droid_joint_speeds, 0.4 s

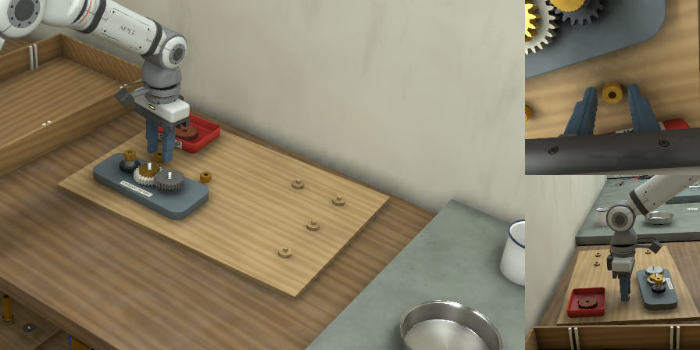R joints 7 44 80 0 57 1, 689 -76 35, 0 0 -100, 15 99 0, 33. Torso joints 480. Base. Camera -466 -998 948, 72 43 -54, 55 -83 9

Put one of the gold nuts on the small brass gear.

[0.00, 0.01, 0.01, 0.00, -0.02, 0.00, 0.70, 0.000, 0.000, 0.000, 0.000]
